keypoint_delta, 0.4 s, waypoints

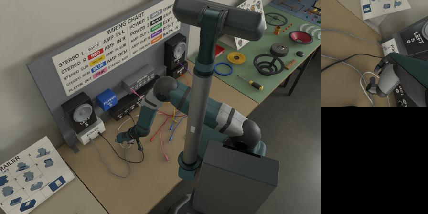R -198 1277 803, 3 96 27, -100 1 8, 10, tips 17 29 106, 18 65 108, 6 43 74. Base. Camera 1326, 0 77 64, 100 0 0

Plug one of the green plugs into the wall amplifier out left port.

R494553483494501497503501496t500500500i500500500m500500500 B500500500
